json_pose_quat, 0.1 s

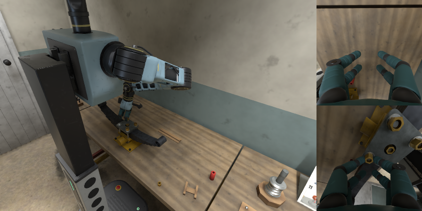R 232 60 151, -13 21 -97, -85 -53 0, 15, tips 18 -16 131, 19 15 131, -19 13 131, -19 -15 131. L 366 427 158, 0 -1 -100, 100 -1 0, 36, tips 19 26 131, 19 -26 131, -19 -26 131, -19 25 131. Base. Camera -245 -627 740, 64 56 -52, 66 -75 2
{"right": {"position": [0.232, 0.060, 0.151], "rotation": [0.058, -0.867, 0.482, 0.109], "gripper": 0.015, "thumb": [0.018, -0.016, 0.131], "index": [0.019, 0.015, 0.131], "middle": [-0.019, 0.013, 0.131], "ring": [-0.019, -0.015, 0.131]}, "left": {"position": [0.366, 0.427, 0.158], "rotation": [0.004, 0.710, 0.704, -0.001], "gripper": 0.036, "thumb": [0.019, 0.026, 0.131], "index": [0.019, -0.026, 0.131], "middle": [-0.019, -0.026, 0.131], "ring": [-0.019, 0.025, 0.131]}, "base": [0.000, 0.000, 0.000]}

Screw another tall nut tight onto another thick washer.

{"right": {"position": [0.232, 0.060, 0.152], "rotation": [0.058, -0.866, 0.484, 0.109], "gripper": 0.011, "thumb": [0.018, -0.013, 0.130], "index": [0.019, 0.010, 0.129], "middle": [-0.019, 0.008, 0.129], "ring": [-0.019, -0.011, 0.130]}, "left": {"position": [0.366, 0.426, 0.158], "ring": [-0.019, 0.025, 0.130]}}
